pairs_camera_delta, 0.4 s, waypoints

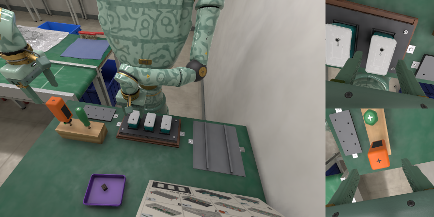R -394 -58 497, -6 65 76, -13 75 -65, 75. L -130 24 665, -6 64 77, -99 -16 5, 60. Base. Camera 636, 5 -64 -76

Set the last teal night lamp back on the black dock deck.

R: position x=+0 y=+0 z=+0 | L: position x=+2 y=-29 z=-35 rotation rx=+0.1 ry=+0.1 rz=-0.1 | base forward=+0 left=+0 turn_left=+0.0
